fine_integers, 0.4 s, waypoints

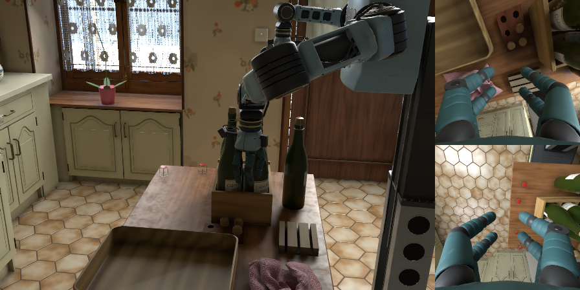R 308 -440 393, 0 0 -100, -10 99 0, 33, tips 19 -25 131, 19 25 131, -19 25 131, -19 -25 131. L 357 139 219, 0 0 -100, -27 -96 0, 38, tips 18 27 131, 19 -27 131, -19 -27 131, -19 27 131. Base. Camera 245 1291 724, 16 -93 -34, -98 -17 1
30805,-44047,39314,-1614,31351,14,3321,1883,-2456,13107,1857,2485,13098,-1857,2467,13104,-1857,-2477,13087,35651,13897,21871,-31111,4290,32,3800,1837,2726,13082,1857,-2694,13102,-1857,-2687,13103,-1857,2723,13083,0,0,0

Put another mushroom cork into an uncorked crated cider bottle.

30806,-44034,39313,-1614,31358,3,3292,1892,-2536,13118,1857,2517,13077,-1857,2530,13056,-1857,-2527,13087,36716,13807,15713,-29273,11438,4,3779,1837,2731,13078,1857,-2706,13098,-1857,-2670,13100,-1857,2738,13079,0,-1,0
